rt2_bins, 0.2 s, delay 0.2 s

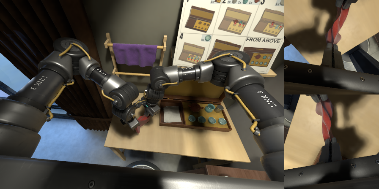R 437 2 177, -3 14 -99, 75 65 7, 3. L 373 76 178, 17 -10 -98, -76 -65 -7, 3. Base. Head 5 52. Camera 126 6 758, 62 5 -78, 8 -100 0

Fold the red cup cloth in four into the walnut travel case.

0 128 114 126 128 126 115 244 132 116 126 126 125 115 245 128 128 128 128 128
